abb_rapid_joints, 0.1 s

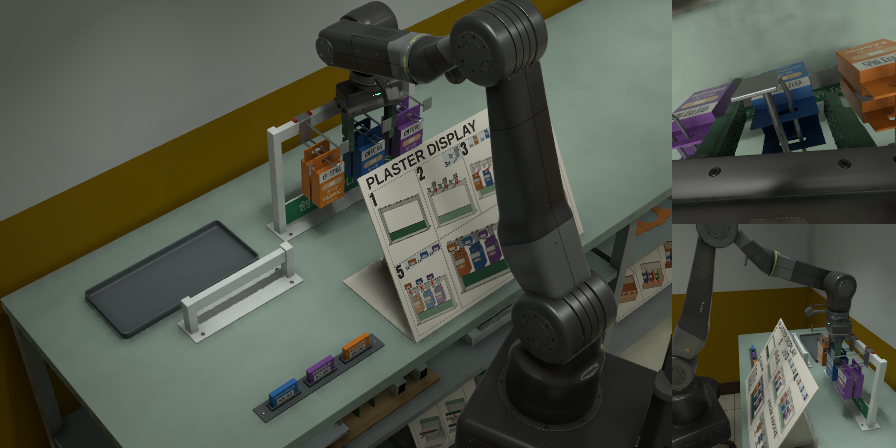R joints 19 31 77 0 72 13, 515 -229 185, 0 0 -100, 53 85 0, 70. Torso joints 413. Base. Camera -204 1121 1363, 37 -64 -67, -87 -49 -2
MoveAbsJ [19.4,30.7,77.3,0.0,71.9,12.6], vmax, fine, tool0;
g_MoveTo 69.5;
Set_torso [413.0];
Set_base [0.0,0.0,0.0];

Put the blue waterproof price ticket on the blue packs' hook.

MoveAbsJ [19.3,30.4,76.8,0.0,72.8,12.6], vmax, fine, tool0;
Set_base [-0.1,-0.1,0.0];
